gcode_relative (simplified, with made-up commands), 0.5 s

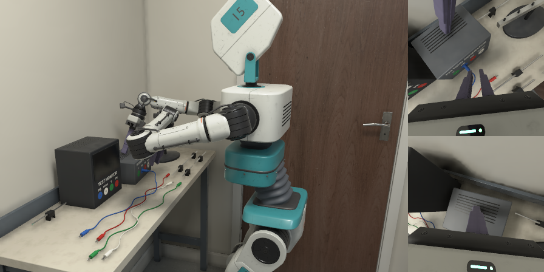R 662 0 118, 19 41 -89, 35 -88 -33, 0. L 508 -12 84, 41 -15 -90, -34 -94 0, 21. Base. Camera -253 1155 561, 39 -89 -25, -91 -41 1

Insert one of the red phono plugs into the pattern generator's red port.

T1 G91 G1 X0.0 Y0.0 Z0.0 A0.0 B0.0 C0.0 S0.2
T2 G91 G1 X-16.6 Y-14.0 Z-4.7 A0.2 B-0.3 C-32.8 S20.7
